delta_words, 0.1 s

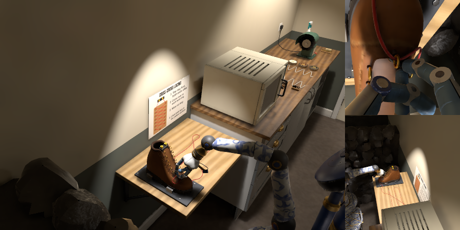R 87 1128 1170, -53 85 -2, -64 -41 -65, 14, tips 0 29 102, 8 4 147, -7 3 148. Base. Camera 2038, 3 54 84, 100 -5 0

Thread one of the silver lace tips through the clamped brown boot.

R down 4 away 1 tipaway 0 close 14t500499499i490499494m507498494 B500500500
